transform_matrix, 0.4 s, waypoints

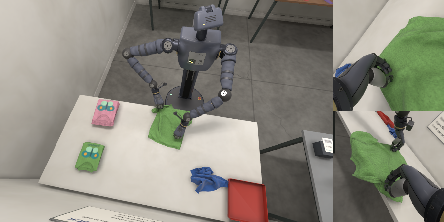R 385 -239 39, 12 7 -99, 83 54 14, 1, tips 16 41 123, 21 57 125, 4 57 124, -13 53 122, -27 55 109. L 621 -59 16, 0 0 -100, -90 44 0, 9, tips 15 -36 124, 21 -60 125, 4 -60 125, -12 -56 122, -28 -58 109. Base. Camera 1002 -98 1298, -41 -6 -91, -16 99 1
right matrix: -0.546 0.830 0.116 0.385 0.838 0.541 0.072 -0.239 -0.004 0.136 -0.991 0.039; gripper: 0.001; thumb: 0.016 0.041 0.123; index: 0.021 0.057 0.125; middle: 0.004 0.057 0.124; ring: -0.013 0.053 0.122; little: -0.027 0.055 0.109
left matrix: -0.439 -0.899 0.001 0.621 -0.899 0.439 0.003 -0.059 -0.003 0.000 -1.000 0.016; gripper: 0.009; thumb: 0.015 -0.036 0.124; index: 0.021 -0.060 0.125; middle: 0.004 -0.060 0.125; ring: -0.012 -0.056 0.122; little: -0.028 -0.058 0.109
base: 0.000 0.000 0.000

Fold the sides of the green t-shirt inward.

right matrix: -0.450 0.872 0.190 0.375 0.893 0.440 0.097 -0.246 0.002 0.213 -0.977 0.038; gripper: 0.000; thumb: 0.016 0.045 0.121; index: 0.021 0.052 0.123; middle: 0.004 0.056 0.124
left matrix: -0.439 -0.899 0.000 0.621 -0.899 0.439 0.004 -0.059 -0.003 0.002 -1.000 0.014; gripper: 0.011; index: 0.021 -0.061 0.125; middle: 0.004 -0.061 0.125; ring: -0.012 -0.055 0.122
